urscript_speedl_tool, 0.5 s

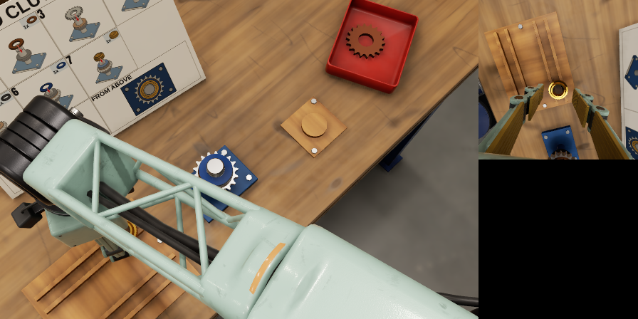R -197 850 195, 0 100 0, -34 0 94, 66. Camera 930, 1 94 34, 100 -1 0

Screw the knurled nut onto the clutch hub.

speedl(in_tool([0.000, 0.000, 0.065, 0.00, 0.00, 0.00]), a=5)
rq_move(164)
